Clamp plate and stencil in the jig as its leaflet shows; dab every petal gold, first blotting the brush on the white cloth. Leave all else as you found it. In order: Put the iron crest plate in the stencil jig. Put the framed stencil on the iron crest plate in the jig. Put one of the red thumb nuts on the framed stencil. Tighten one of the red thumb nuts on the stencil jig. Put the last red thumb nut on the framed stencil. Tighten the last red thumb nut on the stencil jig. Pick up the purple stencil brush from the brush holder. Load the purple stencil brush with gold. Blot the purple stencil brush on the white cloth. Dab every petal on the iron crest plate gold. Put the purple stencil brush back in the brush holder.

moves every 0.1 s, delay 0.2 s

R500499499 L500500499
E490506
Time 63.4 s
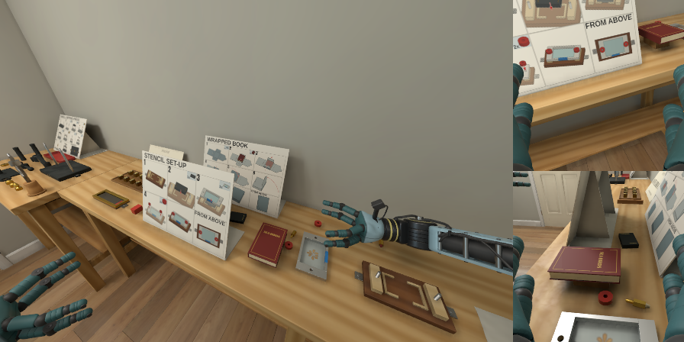C529 R555591344404508528528502596112t519434631i519566631m481566631r481434631e624549264 L404595303567511574573513433112t519566631i519434631m481434631r481566631e408611202 E492529

E465522
E433542
E409557
L500499499 E404560
E423548
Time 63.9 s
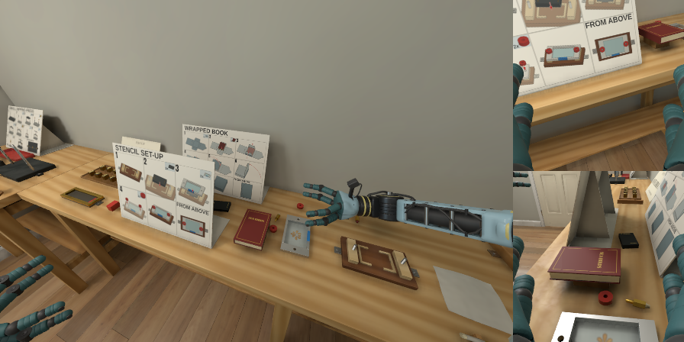C534 R537589352401508513513502599112t519434631i519566631m481566631r481434631e617547283 L394593288555511583582513444112t519566631i519434631m481434631r481566631e414609189 E483534

hold
hold
hold
hold
hold
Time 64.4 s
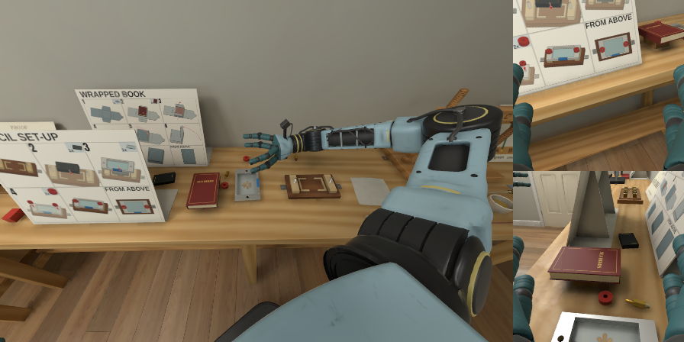C546 R497585359402508481482502598112t519434631i519566631m481566631r481434631e595543319 L381589254526511596595513473112t519566631i519434631m481434631r481566631e431605166 E465546

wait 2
R501500498501500500500
R501499496504498500500
R503498491511494500500
R505497484521489500500
R509498477531483500500
R514500470541477501500e506498494
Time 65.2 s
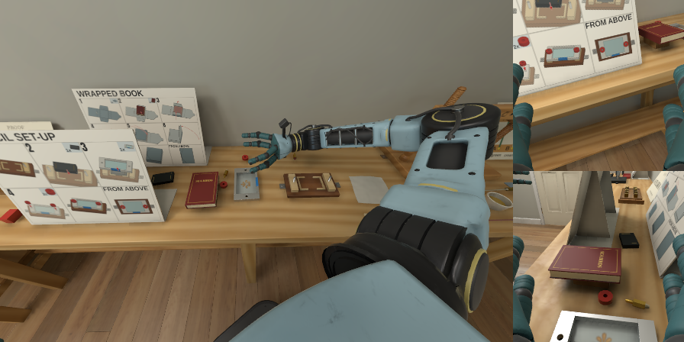C546 R497585358402509480480498598112t519434631i519566631m481566631r481434631e595543319 L381589254526511596595513473112t519566631i519434631m481434631r481566631e431605166 E465546

R519504466550471502500e507496492
R525509464558465502500e508497491
R531515465564458503500e509500490
R537520470567452502500e509502490
R543525478568447501500e509506491
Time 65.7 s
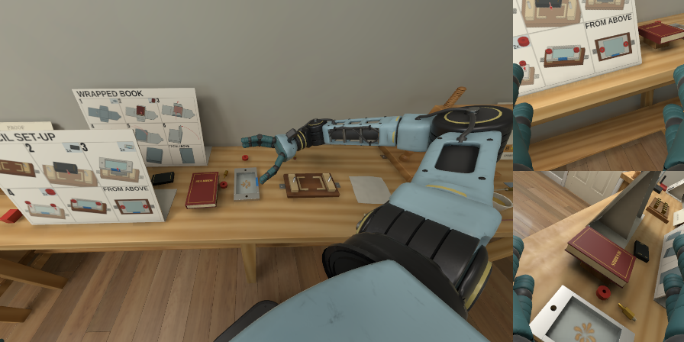C546 R502586348411524461455451575112t519434631i519566631m481566631r481434631e598542316 L381589254526511596595513473112t519566631i519434631m481434631r481566631e431605166 E465546

R547528489567443500500e508507492
R549528501565441497500e507511494
R550525513562440494500e506511495
R549519524557441491500e505512497
R546511532551444487500e503511499
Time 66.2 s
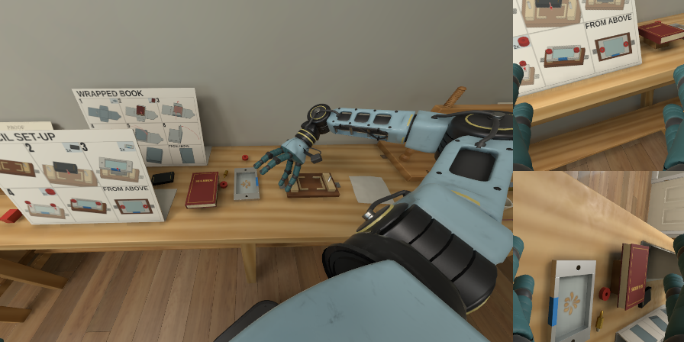C546 R518596340441564450439425476112t519434631i519566631m481566631r481434631e601543313 L381589254526511596595513473112t519566631i519434631m481434631r481566631e431605166 E465546

R542504537545449485500e500509502
R536497538539455483500e499508503
R531492536533462483500e499506503
R524489531526470485500e499505503
R518489524519478488500e499503503
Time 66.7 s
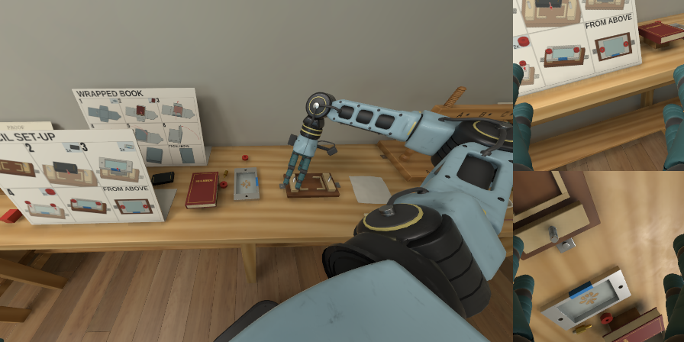C546 R535602352480595477477473407112t519434631i519566631m481566631r481434631e602547312 L381589254526511596595513473112t519566631i519434631m481434631r481566631e431605166 E465546

R512491515513486491500e499502502
R507495508e500501502
Re500501501
hold
hold
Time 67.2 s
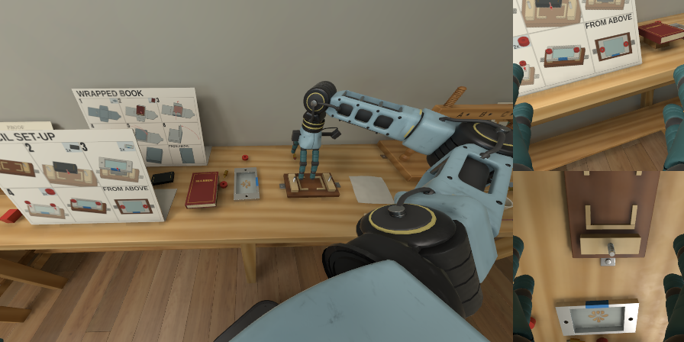C546 R542598361499600499504499400112t519434631i519566631m481566631r481434631e601548313 L381589254526511596595513473112t519566631i519434631m481434631r481566631e431605166 E465546

hold
hold
B501501500
B505509503
B513522509
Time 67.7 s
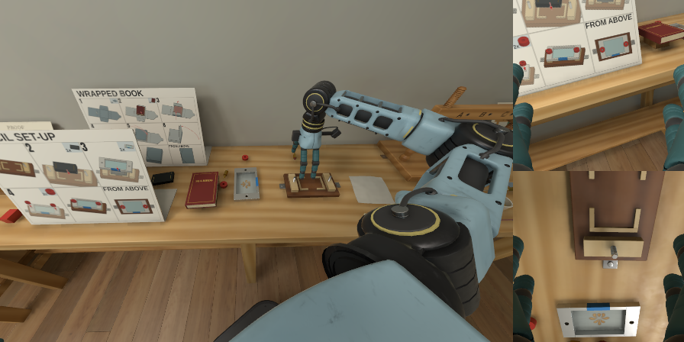C546 R543598362500600500505500400112t519434631i519566631m481566631r481434631e601548313 L381589254526511596595513473112t519566631i519434631m481434631r481566631e431605166 E465546

B521536514
B526544517
B527548518
B525544518
B520535514
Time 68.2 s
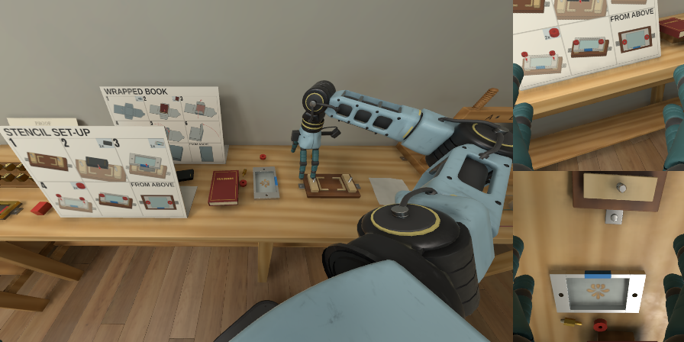C546 R542598361500600500505500400112t519434631i519566631m481566631r481434631e605548312 L380589254526511596595513473112t519566631i519434631m481434631r481566631e433605167 E465546

B512521508
B507510504
B512509505
B524517510
B536527514
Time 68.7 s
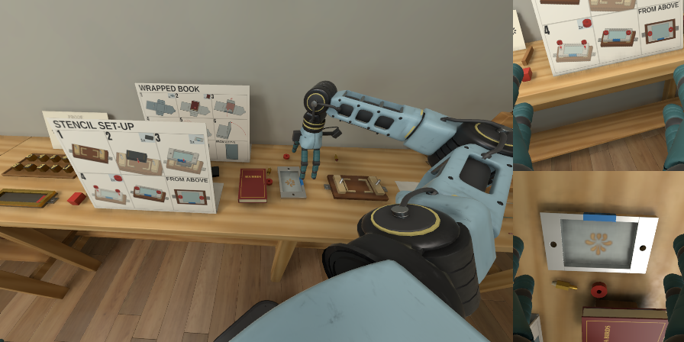C546 R543598362500600500505500400112t519434631i519566631m481566631r481434631e603548312 L381589254526511596595513473112t519566631i519434631m481434631r481566631e432605166 E465546

B543532517
B543532517
B536527515
B525519510
hold
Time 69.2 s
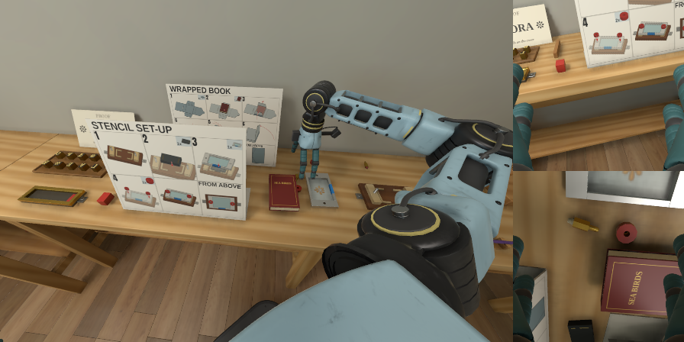C546 R543598361501600500505500400112t519434631i519566631m481566631r481434631e606548311 L381590254526511596595513473112t519566631i519434631m481434631r481566631e434605165 E465546

hold
hold
hold
hold
hold
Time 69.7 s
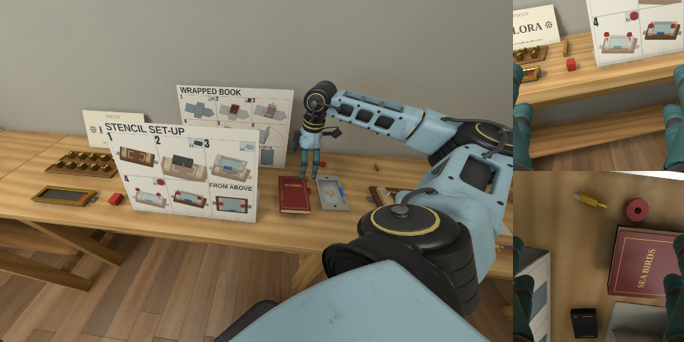C546 R543598361500600500505500400112t519434631i519566631m481566631r481434631e601548313 L381589254526511596595514473112t519566631i519434631m481434631r481566631e430605166 E465546

hold
hold
hold
hold
hold
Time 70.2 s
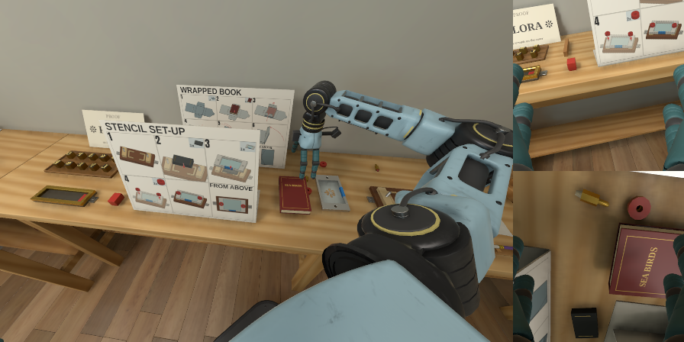C546 R543598362500600500505500400112t519434631i519566631m481566631r481434631e601548313 L381589254526511596595513473112t519566631i519434631m481434631r481566631e431605166 E465546

hold
hold
R492500500t500507500i500493500m500493500r500507500 L506499507497499500500
R482501501t500512500i500488500m500488500r500512500 L513499517493497500500
R469503503500499500500t500512500i500488500m500488500r500512500 L522498534484493501500
R460505504t500511500i500489500m500489500r500511500 L528498549474489501500
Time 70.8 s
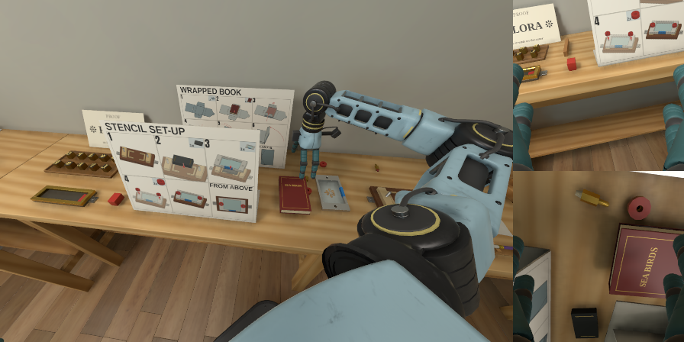C546 R542598362500600500505500400112t519435631i519565631m481565631r481435631e601548313 L381589254526512596595513473112t519566631i519434631m481434631r481566631e431605166 E465546

R455505504t500511500i500489500m500489500r500511500 L530496565465486500500
R453505504501498500500t500511500i500489500m500489500r500511500 L530494573462483499500
R457504503t500510500i500489500m500489500r500511500 L530494564467484499500
R464504503t500503500i500495500m500495500r500505500 L531495549474486500500
R470503502t500514499i500479498m500479498r500521498 L532496533480488500500
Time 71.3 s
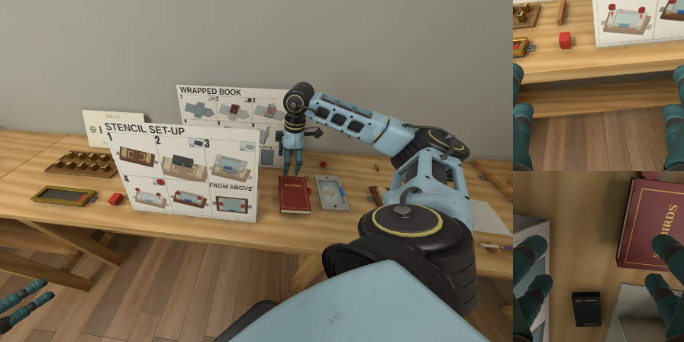C546 R529600363500600500506500400077t519454631i519547631m481547632r481453632e591558322 L390589273515543589598505482112t519566631i519434631m481434631r481566631e416595163 E465546

R472504501500499501500t500503500i500495500m500495500r500505500 L531497524484490500500
R469506502t500516497i500478496m500478496r500522496 L528498517487491500500
R464510503t500495500i500507500m500507500r500493500 L523499512491493500500
R462513503 L516499507
R463515502i500512501
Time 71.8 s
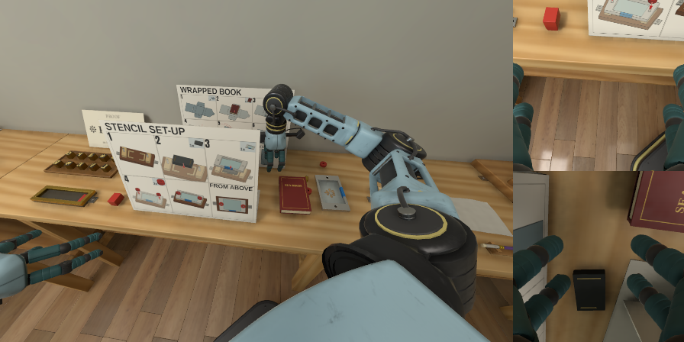C546 R516602365500600500508500400049t519466631i519532631m481532631r481468631e581564328 L402589288503567574600501496112t519566631i519434631m481434631r481566631e392573174 E465546

R466517501
R469519501
R471520501m500501500
R473520501
R476519501
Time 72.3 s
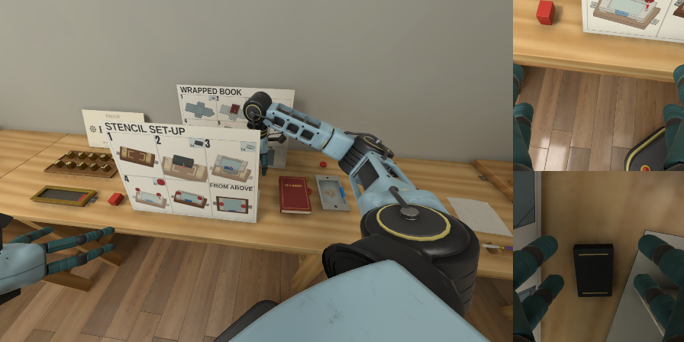C546 R501608366500600499508499400062t519461631i519539631m481539631r481461631e567570333 L406589290500570571600501500112t519566631i519434631m481434631r481566631e391575180 E465546

R481515500
R488510500
hold
hold
R500500499
